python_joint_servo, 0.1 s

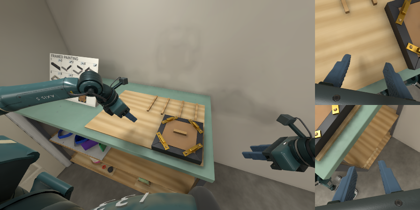R joints 51 73 -53 129 -101 63 5, 414 -217 87, 36 40 -85, 73 -68 -1, 40. L joints 86 81 -84 130 -97 65 18, 411 264 119, 39 -26 -88, -54 -84 1, 60. Torso joints 381. Base. Camera 110 29 461, 74 26 -62, 33 -94 0
right.servo_j([0.882, 1.279, -0.932, 2.246, -1.769, 1.101, 0.087])
right.gripper.move(0.040)
left.servo_j([1.502, 1.410, -1.472, 2.270, -1.699, 1.133, 0.322])
left.gripper.move(0.060)
torso.move(0.381)
base.move(0.000, 0.000, 0.000)

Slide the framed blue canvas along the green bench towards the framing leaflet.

right.servo_j([0.882, 1.279, -0.933, 2.246, -1.770, 1.102, 0.088])
left.servo_j([1.466, 1.551, -1.459, 2.208, -1.669, 1.049, 0.207])
